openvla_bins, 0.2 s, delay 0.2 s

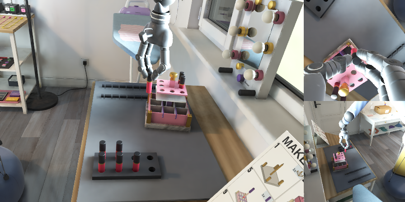R -2 -98 872, -15 85 51, -73 -45 52, 6, tips 0 -15 177, 15 14 179, -15 13 177. Base. Camera 1337, 11 -86 -50

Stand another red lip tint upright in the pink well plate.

155 116 148 128 127 127 0 128 128 128 128 128 128 128 128 128 128 128 128
